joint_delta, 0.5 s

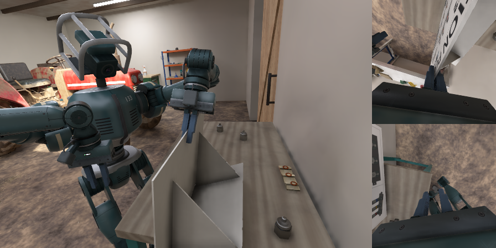R joints 124 52 -109 131 -69 83 -70, 323 -177 172, 0 0 -100, -57 -82 0, 25. L joints 110 25 -87 80 -65 74 -1, 521 0 297, 14 -50 -86, 87 47 -13, 3. Torso joints 374. Base. Camera 827 -284 495, -68 64 -35, 70 70 -9

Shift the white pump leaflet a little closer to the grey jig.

L427490531391600546455497
